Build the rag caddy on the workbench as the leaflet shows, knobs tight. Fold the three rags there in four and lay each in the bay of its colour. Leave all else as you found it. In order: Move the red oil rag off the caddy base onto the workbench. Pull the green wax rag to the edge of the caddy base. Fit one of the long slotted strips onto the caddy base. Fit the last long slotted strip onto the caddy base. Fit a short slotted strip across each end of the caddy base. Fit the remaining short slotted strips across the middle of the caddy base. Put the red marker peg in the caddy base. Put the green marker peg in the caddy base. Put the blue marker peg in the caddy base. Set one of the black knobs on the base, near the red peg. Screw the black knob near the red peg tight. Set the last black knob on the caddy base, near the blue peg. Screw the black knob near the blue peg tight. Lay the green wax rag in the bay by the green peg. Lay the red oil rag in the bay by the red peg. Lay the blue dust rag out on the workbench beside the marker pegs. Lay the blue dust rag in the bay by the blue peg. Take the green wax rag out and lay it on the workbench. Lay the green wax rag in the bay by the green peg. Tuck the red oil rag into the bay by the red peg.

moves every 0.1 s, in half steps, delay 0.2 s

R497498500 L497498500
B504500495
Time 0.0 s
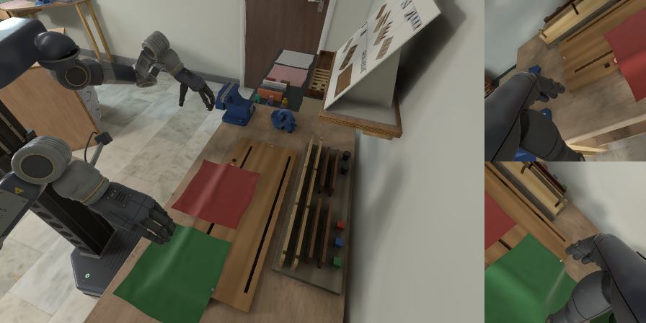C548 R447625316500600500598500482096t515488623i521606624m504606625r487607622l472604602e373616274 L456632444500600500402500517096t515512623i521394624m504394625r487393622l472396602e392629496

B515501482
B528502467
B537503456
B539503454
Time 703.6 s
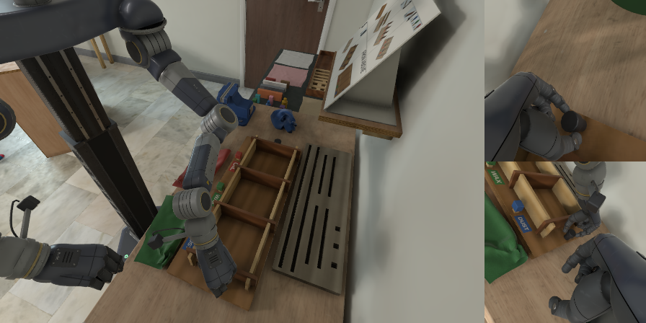C548 R426639294505600501598495517023t515521624i515573626m506543574r490541566l478539559e321586290 L484666296500600501452499587018t516476625i516430626m507456572r490460563l479461558e483616398

L497498503500492500500r500499501
L497498503500480500500r500499501
L497500500499472499500
L499500501499468499500
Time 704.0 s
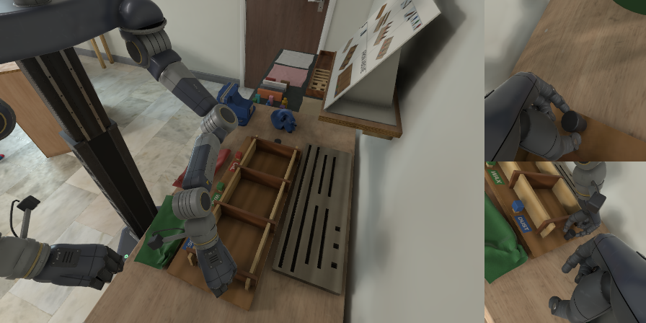C548 R426639294505600501598495517023t515521624i515573626m506543574r490541566l478539559e321586290 L484666296500600501448499585018t515476625i516430626m507456574r490460565l478461560e482616397

L499498501500468500500
L500498503500468500500
L500498503500476500500
hold
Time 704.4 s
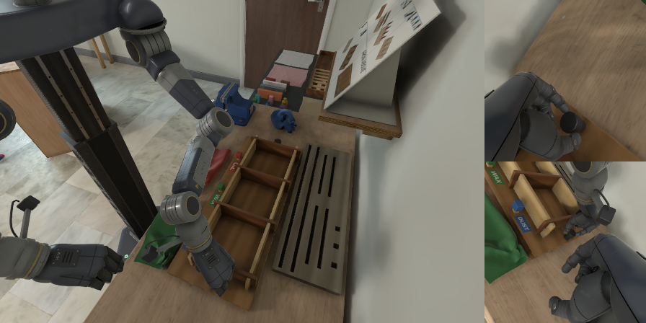C548 R426639294505600501598495517023t515521624i515573626m506543574r490541566l478539559e321586290 L484666296500600501429500571018t515476625i516430626m507456574r490460566l478461560e478617393

hold
hold
L497498503
hold
hold
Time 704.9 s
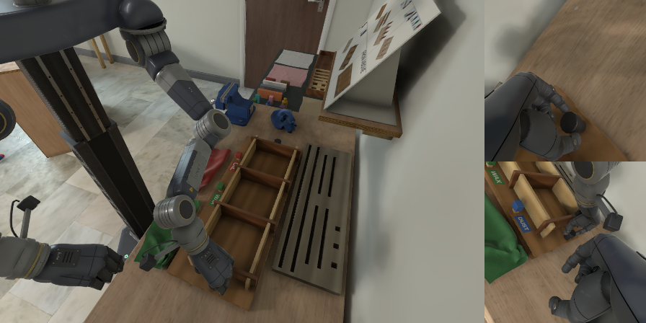C548 R426639294505600501598495517023t515521624i515573626m506543574r490541566l478539559e321586290 L484666296500600501424500565018t515476625i516430626m507456574r490460566l478461560e478616392

hold
Lt500494500i500507500
hold
L500500503t500494499i500505499
Lt500492498i501510497
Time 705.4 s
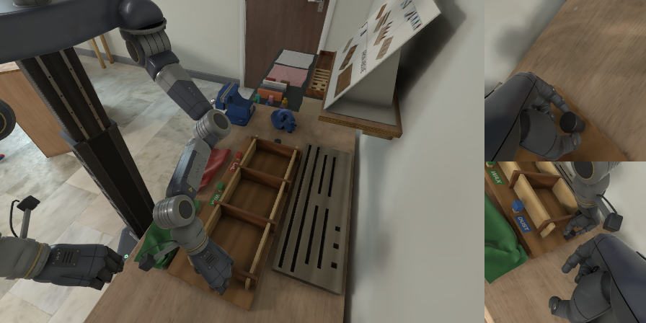C548 R426639294505600501598495517023t515521624i515573626m506543574r490541566l478539559e321586290 L484666296500600501424500565014t515474625i515432626m507456574r490460566l478461560e478616392

Lt501478493i503523492m500500498r500500498l501500498
Lt504466486i506534485m500500497r500500497
Lt504464484i507537483m500500497r500500497l501500497
Lt504464484m500500497r500500497
Lm500500497r500500497l501500498
